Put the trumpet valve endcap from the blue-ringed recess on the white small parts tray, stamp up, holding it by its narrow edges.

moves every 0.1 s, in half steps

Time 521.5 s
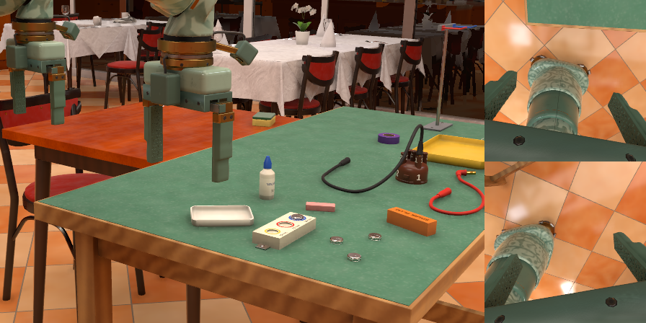C515 R486560460500600499572499431110e465490393 L417562542500600500572500431110e346523548

hold
R500504500 L500504500e500500509
R500516500e503512502 L500516500e500502525
R498532499e504524500 L500532500e500510537
R500546500e504534500 L499546502e499518538
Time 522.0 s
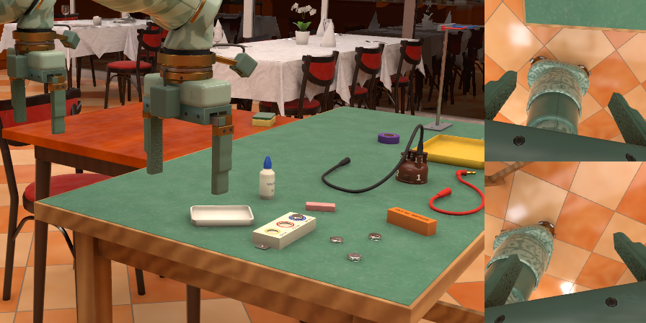C515 R486566460500600499572499431110e465493393 L417567542500600500572500431110e346524552

R500554500e505540503 L499552502e500522537
R500548500e503538502 L500548500e503522531
R498542499e504538500 L498544499e503522527
R498538499e504534500 L498538499e504522525
R498538499e504534500 L500536500e506520526
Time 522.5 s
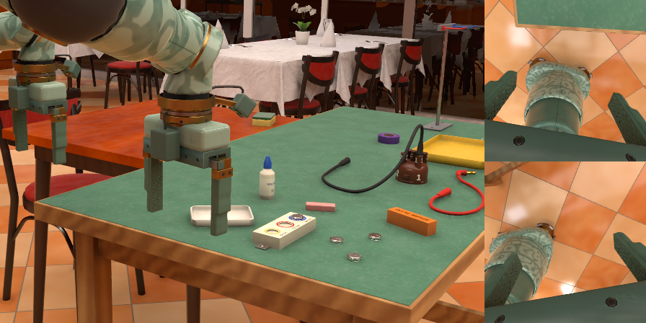C515 R486578460500600499572499431110e466503393 L417580542500600500572500430110e346530561

R500538500e504536500 L499538502e507518529
R500534500e505532498 L500534500e507512532
R500520500e505522498 L500520500e509502533
Le507490525
L498498499
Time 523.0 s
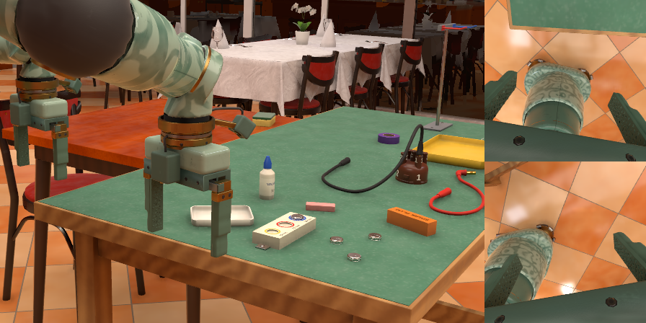C515 R486584460500600499572499431110e468510393 L417585543500600500572500430110e348532568

hold
hold
hold
hold
hold
R498498499e501502498 L500498500e502500505
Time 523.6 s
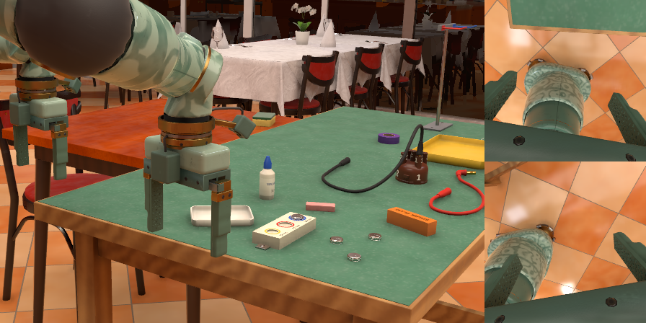C515 R486584460500600499572499431110e468510393 L417585542500600500572500430110e348531568

Re503504499 Le502504508
Re504506498 Le502508508
Re504506498 Le504508509
Re504508498 L498498499e506510510
Re504510498 Le505512512
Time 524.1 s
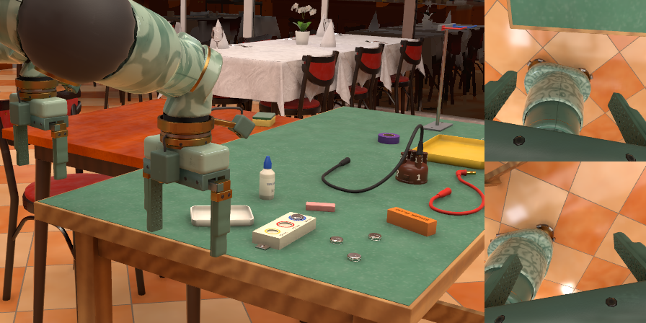C515 R486584460500600499572499431110e468511392 L417585542500600500572500430110e349533571

Re505512496 Le506512513
Re505512496 L501498498e508512514
Re505514496 Le510514515
Re505514496 Le511514518
R498498499e505516496 Le511514520
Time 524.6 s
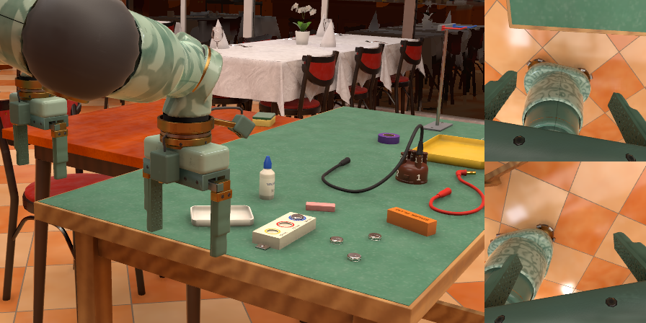C515 R486584460500600499572499431110e470515391 L417585542500600500572500430110e351537575

Re505516496 Le511514520
Re505518496 Le513514521
Re505518496 Le515512522
Re504520498 Le515512522
R501500498e504520498 L500498500500498500500e516510521
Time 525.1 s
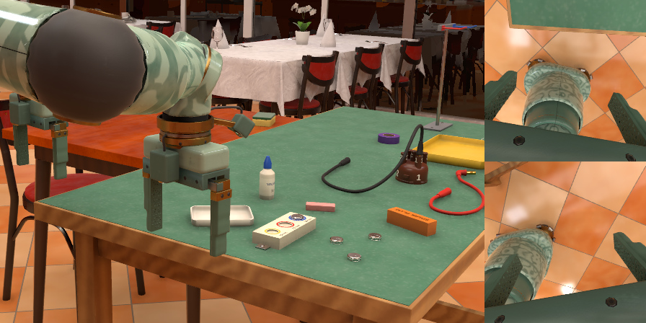C515 R486584460500600500572500431110e471519390 L417585542500600500572500430110e355541581

Re504518498 Le516510521
Re504518498 L499498497e516508521
Re503520499 Le517508519
Re503520499 Le515506518
Re503518499 Le515506518
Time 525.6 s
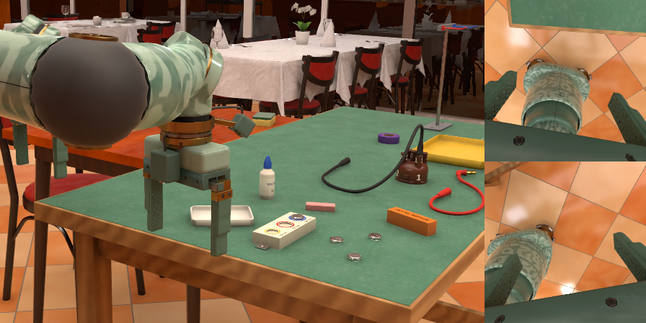C515 R486584460500600500572500431110e471524389 L417585542501600500572500431110e359543586

R499500497e501518498 Le515506518
Re500520500 Le516506516
Re502520501 Le516506516
R500502500e502520501 Le516506516
R498502499e501522503 Le516506516
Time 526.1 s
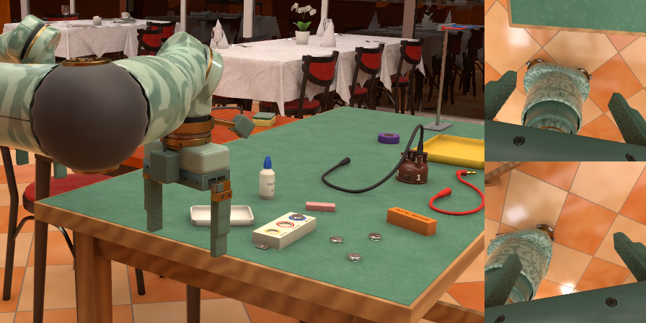C515 R486584460500600500572500431110e471529389 L417585542500600500572500431110e363545590

Re499522502 Le515506513
R498500499e499520502 Le514506512
Re501518503 L499500497e514506512
Re500516504 Le514504512
R501502498e498514503 Le510504510
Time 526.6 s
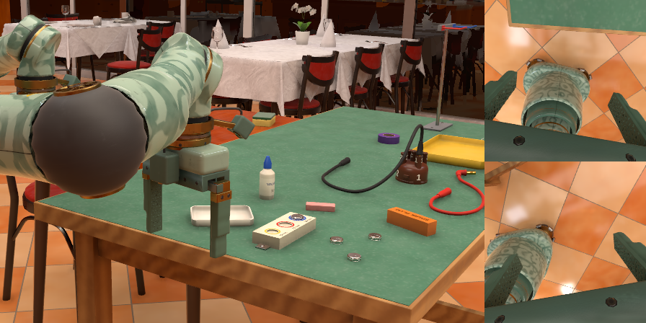C515 R486584460500600500572500431110e471534389 L417585542500600500572500431110e367546594

Re499512502 Le509504508
Re501510503 Le506504506
Re501508503 Le506504506
Re501506503 L500502500e504504505
Re501504503 Le502502504
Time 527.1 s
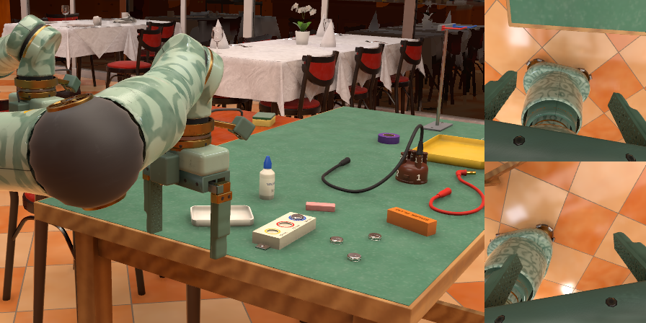C515 R486584460500600500572500431110e470537390 L417585542500600500572500431110e369547595

R500500500498500499500e501502503 Le501502503
Re502504501
hold
hold
hold
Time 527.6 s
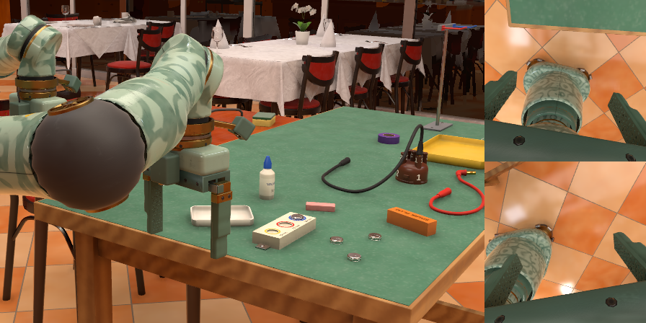C515 R486584460500600499572499431110e470537390 L417585542500600500572500431110e370547596

hold
R508502514500500500491
R515502529500500500481
R521502540
R525502544
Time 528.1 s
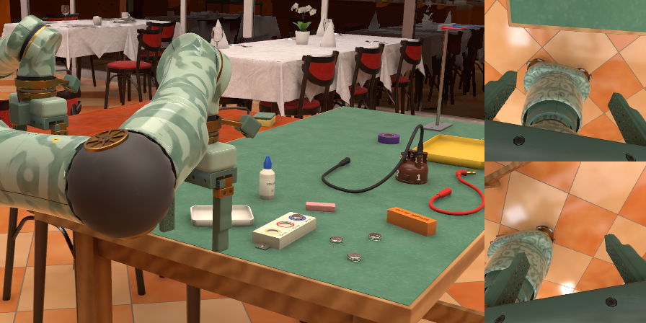C515 R489584465500600499572499431091e479549397 L417585542500600500572500431110e370547596

R532504553503500499491
R538504567e542534579
R541504581498500499491e542510584
R546504588e539500589
R549504592501500498491e532498589 L500500500
